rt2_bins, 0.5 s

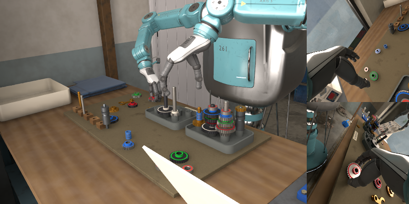R 338 -276 826, 0 0 -100, 30 95 0, 54, tips 15 10 124, 24 80 126, 7 78 125. L 567 150 1013, -1 0 -100, -94 34 1, 79, tips 15 0 124, 24 -94 125, 6 -94 125. Base. Camera 1048 652 1227, -57 -75 -34, -78 62 -6

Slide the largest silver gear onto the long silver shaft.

0 128 127 129 128 128 128 160 128 135 128 128 125 128 128 128 128 128 128 128 128 128 128 44 128 128 128 128 128 128 128 128 128 128 128 128
